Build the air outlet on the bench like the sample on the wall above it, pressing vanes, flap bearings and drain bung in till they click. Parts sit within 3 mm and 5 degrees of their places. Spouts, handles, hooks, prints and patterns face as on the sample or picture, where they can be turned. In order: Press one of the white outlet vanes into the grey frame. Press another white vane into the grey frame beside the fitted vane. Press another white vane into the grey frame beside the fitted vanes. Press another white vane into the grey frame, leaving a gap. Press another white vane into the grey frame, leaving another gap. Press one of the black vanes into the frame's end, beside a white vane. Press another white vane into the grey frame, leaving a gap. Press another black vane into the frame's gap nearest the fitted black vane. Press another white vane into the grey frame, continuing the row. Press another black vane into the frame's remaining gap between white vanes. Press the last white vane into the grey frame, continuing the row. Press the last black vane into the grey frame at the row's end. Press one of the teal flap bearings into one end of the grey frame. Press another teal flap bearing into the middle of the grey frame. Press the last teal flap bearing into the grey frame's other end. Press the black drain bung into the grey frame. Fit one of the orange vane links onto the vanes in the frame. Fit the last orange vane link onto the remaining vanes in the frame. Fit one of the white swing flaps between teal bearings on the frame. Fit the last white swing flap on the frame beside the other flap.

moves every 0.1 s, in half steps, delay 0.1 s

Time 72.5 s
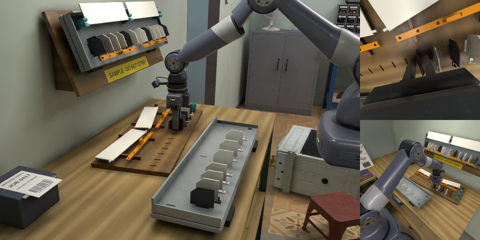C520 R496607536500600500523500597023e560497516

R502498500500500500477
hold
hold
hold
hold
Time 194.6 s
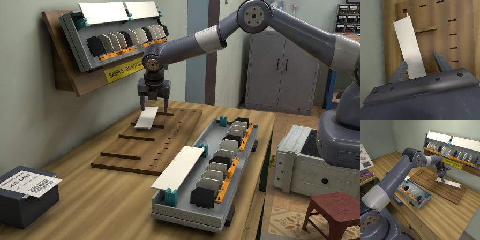C520 R476598556497590543600507493071e553510512

R492514504
R482526509
R473534513
R473536513500498502500
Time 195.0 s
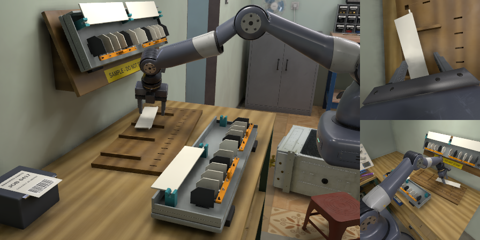C520 R472603557497590543600506494071e550519513

R480530509
R490516503
R498504502500500500500
R502498500
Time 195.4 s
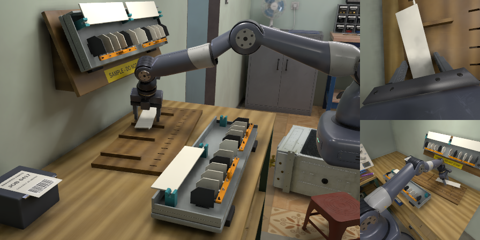C520 R469608558496590543600507494071e548526514

hold
R502498500500500500479
hold
hold
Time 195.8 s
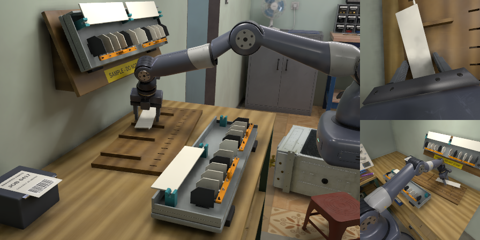C520 R469608559496590543600507494059e548527514

hold
hold
hold
R512484497500500500492
R522468493
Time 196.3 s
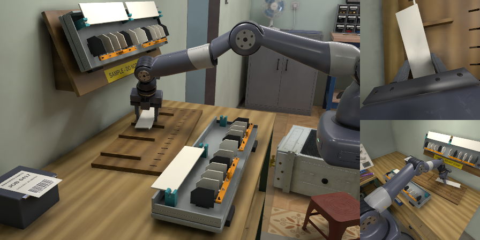C520 R469608558496590543600507494057e548527514

R535444486
R539430478
R526420469500502500500
R512426459500504500500
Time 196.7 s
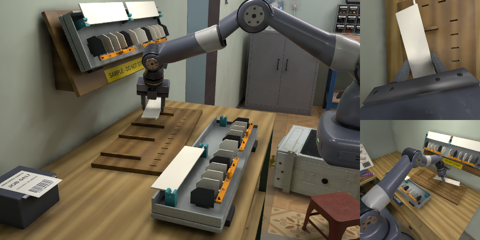C520 R476593554496590543600507494057e554507511

R531446435500508500500
R564466415500512500500
R581484406500514500500
R585494404500516498500
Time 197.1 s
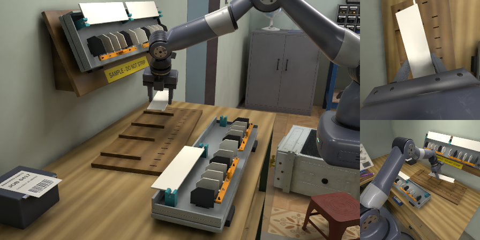C520 R487585537499590543599508486057e561491502

R583500406500518498500
R583500406498518498500
R583500406498518500500
R581502408500516500500
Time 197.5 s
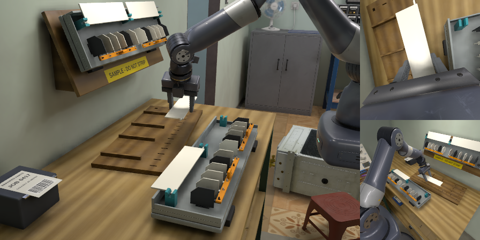C520 R502585518504590543597507475057e567483494

R574510414500512498500
R566520425498510498500
R547530448498506500500
R525534471
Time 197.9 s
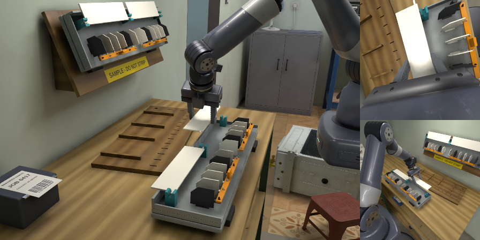C520 R518589500508590543594507467057e573477483

R513524489
hold
hold
hold
hold
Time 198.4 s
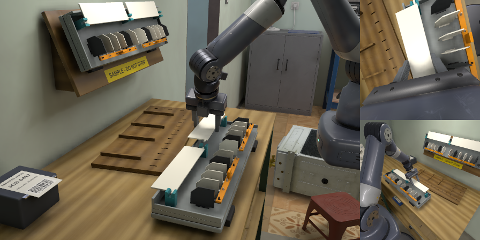C520 R519593498508590542594507467057e572478482

R502504504504502498500
R502510508506502498500
R502512506
R502510502
R502506500
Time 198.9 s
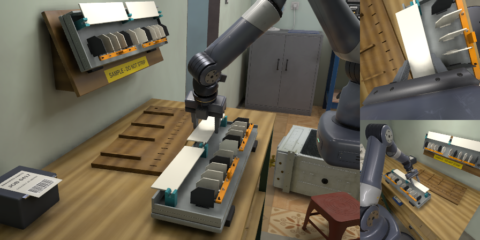C520 R519595499509589545594507466057e570480482

R502504498
R502504500
R502506500498500502500
R500506500496500502500
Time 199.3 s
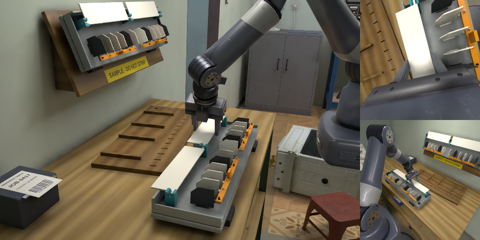C520 R519596499509589544594507466057e569481482

R502504502496500502500
R502504502
R502502500
hold
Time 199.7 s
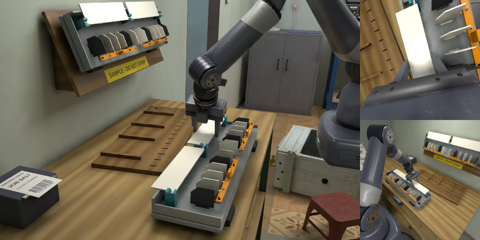C520 R519598499508590542594507466057e569481482

hold
R502498502500500500517
hold
R502496502
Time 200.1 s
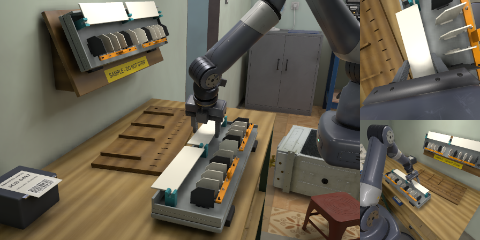C520 R519598499509590542594507466068e569481482

R502492500
R502472500
R502446500
R510416499
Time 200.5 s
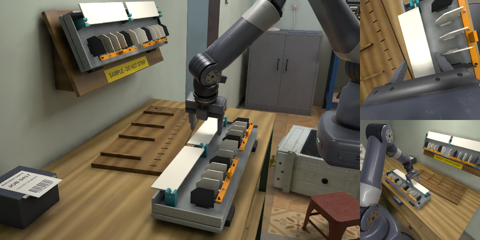C520 R519592499508590542594507466074e572478483

R522396495
R543392486
R559404481
R557424483
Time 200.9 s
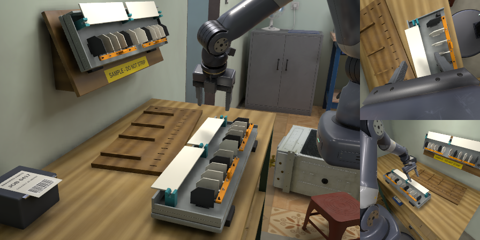C520 R527570496508590542594507466074e588465483

R547448486
R528472493
hold
hold
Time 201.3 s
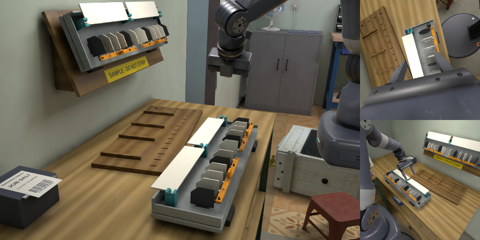C520 R533563494508590542594507466074e596461484

hold
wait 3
R500500502
hold
hold
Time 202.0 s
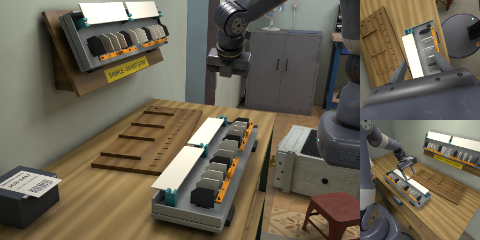C520 R533563494509590542594507466074e596461484

hold
hold
hold
hold
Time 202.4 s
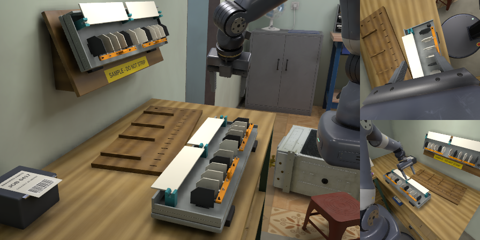C520 R533563494509590542594507466074e596461484

hold
hold
hold
hold
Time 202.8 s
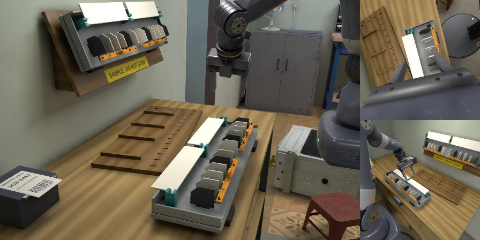C520 R533563494509590542594507466074e596461484

done
